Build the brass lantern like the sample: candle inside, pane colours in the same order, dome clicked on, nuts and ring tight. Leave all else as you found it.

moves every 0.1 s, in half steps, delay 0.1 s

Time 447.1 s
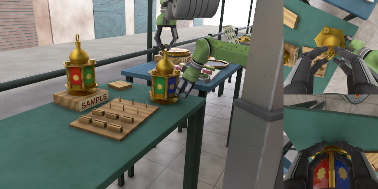C519 R548593517467593517455500411017t519483647i518517646m482517647r482483647e628533458 L527537528500600500596500473013t518515647i518485647m482486647r482514647e531493453

L498498500
L498492500t500500499
L498482500500498500500
L498476500500484500500
L498474500500462500500
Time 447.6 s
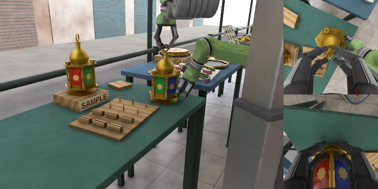C519 R548593518467593517455500411017t519483647i518517646m482517647r482483647e628533458 L527536528500600500597500474013t519515646i518485647m482485647r482514647e531492454

Rr500501500 L498482500500428500500
L500490500500400500500m500501500
L500496498500386500500t500500501
Rm500504502 L500498498500384500500
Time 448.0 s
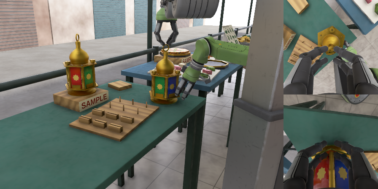C519 R548593518467593517455500411017t519483647i518517646m482517647r482483647e628533458 L527532528500600500598500522013t519515646i518485647m482485647r482514647e531492455

L500500498498382500500e500510504
L500500500498382500500e500498502
L498500500500382500500
Re498502502 L498500500500382500500e500500500
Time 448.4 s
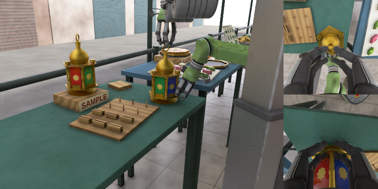C519 R548593518467593517455500411017t519483647i518517646m482517647r482483647e628533458 L527531528500600500546500589013t519515647i518485647m482486647r482514647e531495456

L500500500500382500500e500494498
L500500498498384500500e500494498
L500500498498382500500e500500500
L500500500500382500500e500502502
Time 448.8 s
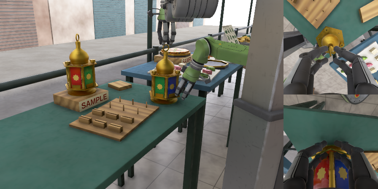C519 R548593518467593517455500411017t519483647i518517646m482517647r482483647e628533458 L527531528500600500463500593013t519515647i518485647m482486647r482514647e531495455

L500500500500382500500e500500500
L498500500500382500500
Re500500502 L498500498500382500500e500498500
L500500498500388500500
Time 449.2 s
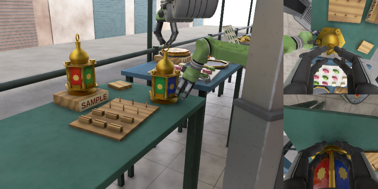C519 R548593518467593517455500411017t519483647i518517646m482517647r482483647e628533458 L527531528500600500405500532013t519515647i518485647m482486647r482514647e531495456

L500508498500414498500e500504500
L500516500500444498500e500506500
L498524500498472500500e500506498
L498524500500494500500e500508496
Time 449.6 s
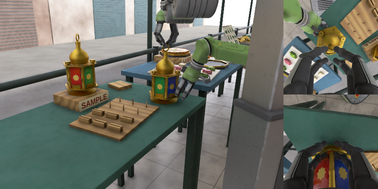C519 R548593518467593517455500411017t519483647i518517646m482517647r482483647e628533458 L527533528500600500405500469013t519515647i518485647m482486647r482514647e531496455

L500518500500510500500
L500510498500524500500
L500504498502542500500
Rm500503502 L500500498502560500500
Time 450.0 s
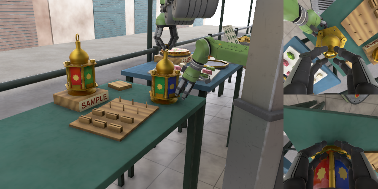C519 R548593518467593517455500411017t519483647i518517646m482517647r482483647e628533458 L527537528500600500404500473013t519515647i518485647m482486647r482514647e531497455

Rr500501500 L498500498500582500500
L500500500500600500500
L500500500500608500500e500490496
L500500500500610500500e500498498
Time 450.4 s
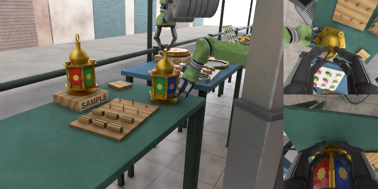C519 R548593518467593517455500411017t519483647i518517646m482517647r482483647e628533458 L527537528500600500405500530013t519515647i518485647m482486647r482514647e531494454

L500500498502610500500m500499500e500502500
L500500498502610500500e500502498
L498500498500610500500e500500498
L498500500500610500500t500500499e500500500
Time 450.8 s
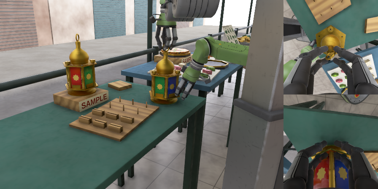C519 R548593518467593517455500411017t519483647i518517646m482517647r482483647e628533458 L527537528500600500455500590013t519515647i518485647m482486647r482514647e531494453

L498500500500610500500m500498500e500500500
L498500498502610500500e500500498
L498500498502610500500e500502496
L498500498500610500500e500502498
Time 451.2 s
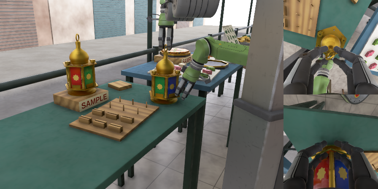C519 R548593518467593517455500411017t519483647i518517646m482517647r482483647e628533458 L527537528500600500534500594013t519514646i518485647m482486646r482514647e531494453

L498500500500608500500e500500500
L498500500500610500500e500500498
Rm500504502 L500500500502610500500e500500498
L500500500502606500500e500498498
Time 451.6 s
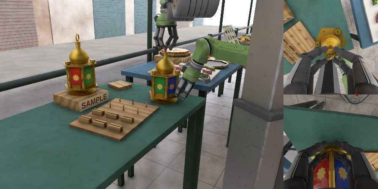C519 R547593517467593517455500411017t519483647i518517646m482516647r482483647e628533458 L527537528500600500591500541013t519515646i518485647m482486646r482514647e531494453

L500500500500592500500t500500501
L500500500500572500500m500499501
L500498500500540500500
L498500500500514500500
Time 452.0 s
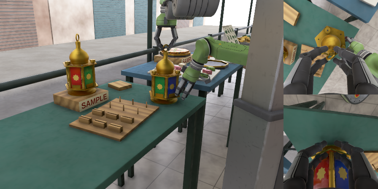C519 R547593517467593517455500411017t519483647i518517646m482516647r482483646e628533458 L527537528500600500597500476013t519514647i518485647m482485646r482514647e531492453

L498500500
hold
L500498498
L500490498
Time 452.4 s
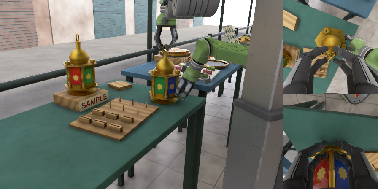C519 R548593517467593517455500411017t519483647i518517646m482516647r482484646e628533458 L527537528500600500595500470013t519514647i518485647m482484647r482514647e531492453

Rr500501501 L500482500500498500500m500501500e500498502
L500476500500484500500e500502506
Re498500502 L500476498500464500500e500502506
L500482498500430500500e500504504
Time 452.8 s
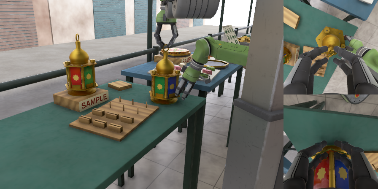C519 R548593518467593517455500411017t519483647i518517646m482517647r482484647e628534458 L527533528500600500597501477013t519515647i518485647m482485647r482514647e531492454

L500490498498400500500
L500496498498384498500
L500498500500382500500
L498500500500384500500e500508504
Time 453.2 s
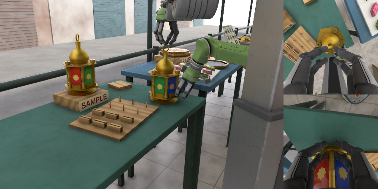C519 R548593518467593517455500411017t519483647i518517646m482517647r482484647e628534458 L527531528500600500588500548013t519515647i518485647m482485647r482514647e531494455

Rr500499500 L500500500500384500500e500498502
L500500498498382500500
L500500498498382500500e500502504
L498498500500382500500e500498502
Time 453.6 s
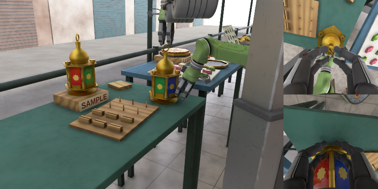C519 R548593518467593517455500411017t519483647i518517646m482517647r482484647e628533458 L527531528500600500521500598013t519515647i518485647m482485647r482514647e531495455

L498500500500382500500e500498500
L500502500500384500500e500500500
L500500500500384500500e500498502
L500500498498382500500e500498502
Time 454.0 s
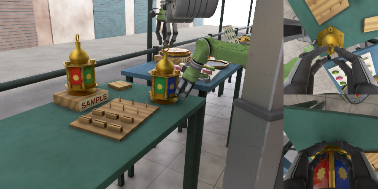C519 R547593517467593517455500411017t519483647i518517646m482516646r482484646e628533458 L527531528500600500440500580013t519515647i518485647m482485647r482514647e531495455

L500500498498382500500e500500502
L500500500500382500500e500500502
L500500500500388500500e500502500
L500508498500414500500e500504498
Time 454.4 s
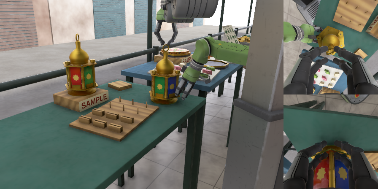C519 R547593517467593517455500411017t519483647i518517646m482516646r482484646e628533458 L527531528500600500400500506013t519515647i518485647m482485647r482514647e531495455

L498516498500444500500e500506494
L498522500500472500500e500506494
L500524500500492500500e500508496
L500518498500510500500e500506496
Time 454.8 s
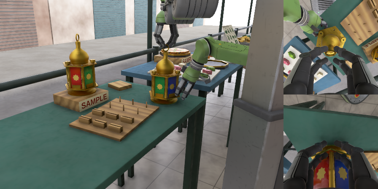C519 R547593517467593517455500411017t519483647i518517646m482516646r482483646e628533458 L527535528500600500404500470013t519515647i518485647m482485647r482514647e531496455

L500510498500524500500
L500504500500542500500
L500502500500560498500
L500500500502582500500
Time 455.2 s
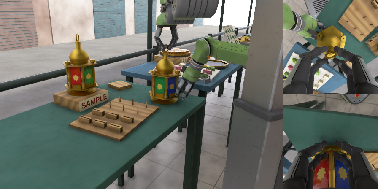C519 R547593517467593517455500411017t519483647i518517646m482516646r482484646e628533458 L527537528500600500400500493013t519515647i518485647m482485647r482514647e531496454

L500500498502600500500
L500500498500608500500e500492496
L498500500500608500500e500498500
L500500500500608500500e500502500
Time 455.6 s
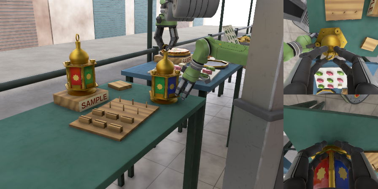C519 R547593517467593517455500411017t519483647i518517646m482516646r482484646e628533458 L527537528500600500421500561013t519515647i518485647m482486647r482514647e531494453

L500500498500608500500t500500499m500500499e500502498
Rr500499501 L500500498502610500500e500502498
L498500500502610500500e500498496
L498500500500610500500e500498498
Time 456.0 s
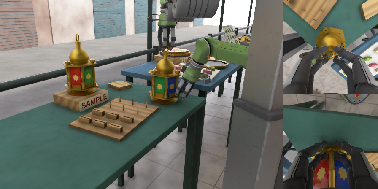C519 R547593518467593517455500411017t519483647i518517646m482516647r482484646e628533458 L527537528500600500488500599013t519515646i518485647m482486646r482514647e531494453

L500498500500610500500t499500500e500500500
L500500500502608500500e500502498
L500500500502608500500e500500498
L498498498500610500500e500500498
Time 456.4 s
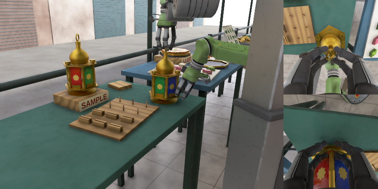C519 R547593518467593517455500411017t519483647i518517646m482517647r482484647e628533458 L527538528500600500563500578013t518515646i518485647m482485646r482514647e531494453

L500498498500610500500e500502500
L500500500500608500500
L500500500500606500500t500499500m500500501e500492496
L500500498502592500500e500498496
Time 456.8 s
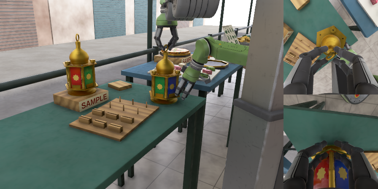C519 R547593518467593517455500411017t519483647i518517646m482517647r482484647e628533458 L527537528500600500600500509013t518515646i518485647m482485646r482514647e531493453

L500500498502572500500
L500500500500540500500
hold
L498500498500502500500
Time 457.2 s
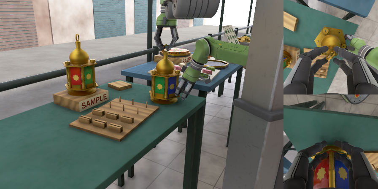C519 R547593517467593517455500411017t519483647i518517646m482516647r482484647e628533458 L527537528500600500594500467013t518515647i518485647m482485647r482514647e531492453

hold
L500500500
Lt500499500m500500499
L500498498
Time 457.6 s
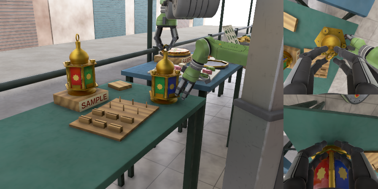C519 R547593518467593517455500411017t519483647i518517646m482517647r482484647e628533458 L527537528500600500594501466013t518515647i518485647m482485647r482514647e531492453

L500490498
L500482500500498498500m500501500
Rm500505502 L498476500500484498500
L498474500500464500500
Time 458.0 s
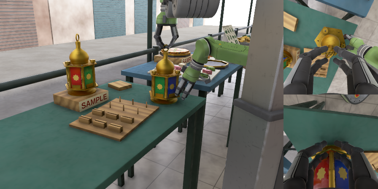C519 R547593518467593517455500411017t519483647i518517646m482517647r482484647e628533458 L527535528500600500595500468013t518514647i518485647m482485646r482514647e531491453

L500482500498430500500
L500490500498400500500t500501500
L500496498498386500500
L500498500500382500500
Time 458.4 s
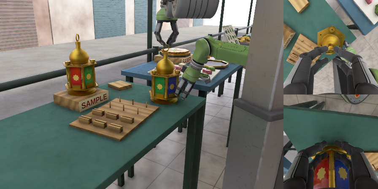C519 R548593518467593517455500411017t519483647i518517646m482517646r482484646e628533458 L527532528500600500597500525013t518514647i518485647m482486646r482514647e531491454

Rr500498501 L500500500500382500500
Rm500504502 L498500498498382500500e500508504
L498500498498384500500e500498502
L500500500498384500500e500496500
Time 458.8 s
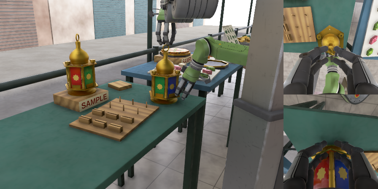C519 R548593518467593517455500411017t519483647i518517646m482517646r482484646e628533458 L527531528501600500544500590013t518515647i518485647m482486646r482514647e531495455

L500500500498382500500
L500498500498382500500e500502502
Re498498502 L500500500498382502500e500496498
L500502498498384500500e500496498
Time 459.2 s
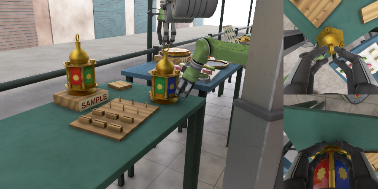C519 R547593518467593517455500411017t519483647i518517646m482517646r482484646e628533458 L527531528500600500460500592013t518515647i518485647m482486646r482514647e531495456

L500502498500384500500e500502500
L498498500500382500500e500502500
L500498500500382500500e500500502
L500500500498386500500e500498500
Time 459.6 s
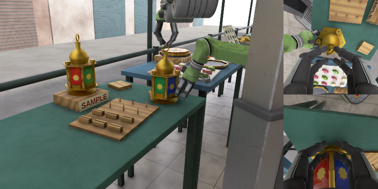C519 R547593518467593517455500411017t519483647i518517646m482517646r482484646e628533458 L527532528501600500405500530013t518515647i518485647m482486646r482514647e531495455

L500510498498414500500e500502500
L500516498500444500500e500508496
L500522498500472500500e500510492
L500522500500492500500
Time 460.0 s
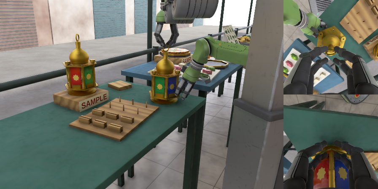C519 R547593518467593517455500411017t519483647i518517646m482517646r482484646e628533458 L527534528500600500403500475013t518515647i518485647m482486646r482514647e531496455

L498518500500510500500
Rr500497502 L500512500500526500500
L500504498500546500500
Rm500504503 L500500498502566500500
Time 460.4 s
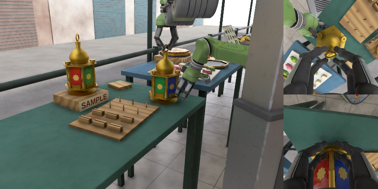C519 R547593518467593517455500411017t519483647i518517646m482517646r482484647e628533458 L527537528500600500401500486013t518515647i518485647m482486646r482514647e531497455

L500500500502588500500
L500500500500608500500
Rr500497501 L500500500500618500500e500488496
Rm500505502 L498500500502620500500m500499500e500498498
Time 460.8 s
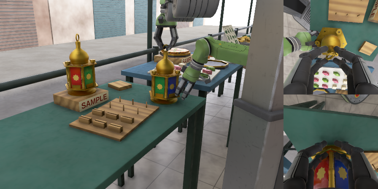C519 R547593517467593517455500411017t519483647i518517646m482516647r482483647e628533458 L527537528500600500415500552013t518515647i518485647m482486646r482514647e531494454

L498500500502620500500t500499500e500500498
L500500498500618500500e500500498
L500500498500618500500e500502500
L500500500500620500500e500502498
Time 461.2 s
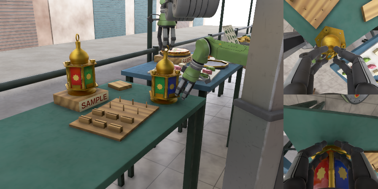C519 R547593517467593517455500411017t519483647i518517646m482516647r482483647e628533458 L527537528500600500485500599013t519515647i518485647m482486646r482514647e531494453

Rm500505502 L498500500502620500500e500500498
L498500498502620500500m500499501e500500498
L498500498500620500500e500502498
L500500500500620500500e500502500
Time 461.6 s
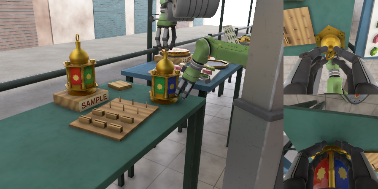C519 R547593517467593517455500411017t519483647i518517646m482516647r482483647e628533458 L527537528500600500567500575013t519514647i518485647m482486647r482514647e531494453

L500500500500620500500
Rm500506502e498498502 L500500500502616500500t500500499e500500498
Rr500497501 L498500500502600498500m500498500
Rm500506501 L498500500500578500500
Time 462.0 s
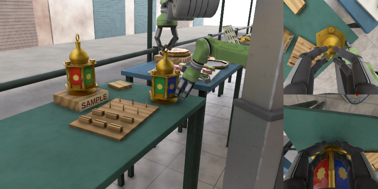C519 R547593517467593517455500411017t519483647i518517646m482516647r482484647e628533458 L527537528500600500600500499013t519514646i518485647m482486647r482514647e531493453

L500500500500544500500
Rr500497501 L500500500500516500500m500499500
Rm500505502
hold
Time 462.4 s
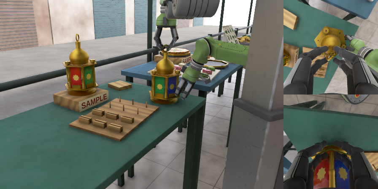C519 R547593518467593517455500411017t519483647i518517646m482517646r482484646e628533458 L527538528500600500596500471013t519515646i518485647m482485647r482514647e531492453

L500498498t499498501i500503500m500502500r500497500
L500490498t500496501i500505500m500505500r500495500
R504514496m500504503e500500502 L500482498500498500500e500502504
L500476500500484500500t500495498i500506498m500506498r500494498e500504506
Rr500496502 L500474500500462500500t500488495i500515494m500516494r500486494
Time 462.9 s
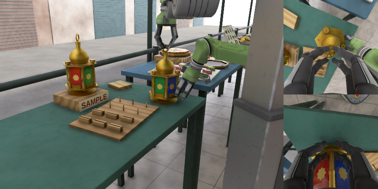C519 R548593518467593517455500411017t519483647i518517646m482517646r482484646e628533458 L527535528500600500596500473007t519512647i518490647m482488647r482510647e531492453

L500482498500428500500t500498500i500501500m500502500r500499500
L500488498500400500500i500497501r500503501
L500496500498408500500
L500498500498452500500i500498501r500502501
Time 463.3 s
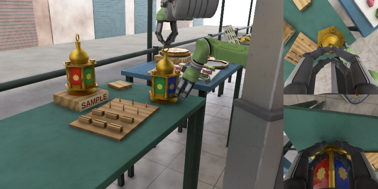C519 R547593518467593517455500411017t519483647i518517646m482516646r482483646e628533458 L527532527500600500596500529001t519509647i518492646m482491646r482508646e531493454

hold
L500500500500500500500
hold
hold
L500500500500510500500
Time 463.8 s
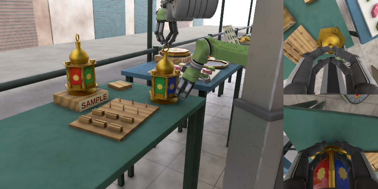C519 R547593518467593517455500411017t519483647i518517646m482516647r482484646e628533458 L527531528500600500591500541002t519509647i518491647m482491647r482510647e531494455

L500502500500522500500
L500502500500488500500
L500500500500430500500
L500500500500392500500e500508504
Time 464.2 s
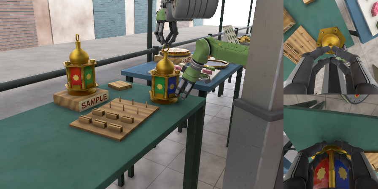C519 R547593518467593517455500411017t519483647i518517646m482516647r482484646e628533458 L527532528500600500589500545002t519509647i518491647m482491647r482510647e531494455

L500500500500384500500e500502502
L498500500498382500500e500500502
L500500500498382500500e500498502
L500498500500382500500e500498502
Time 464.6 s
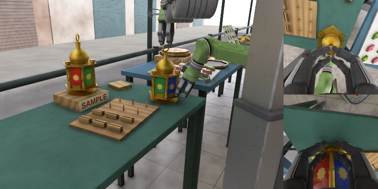C519 R547593518467593517455500411017t519483647i518517646m482516647r482484647e628533458 L527532528500600500525500597002t519509647i518491647m482491647r482510647e531495456

R504514496 L500500500500382502500e500500500
L500500500498382500500e500500502
L500500500498382500500e500498502
L500500500500382500500e500500500
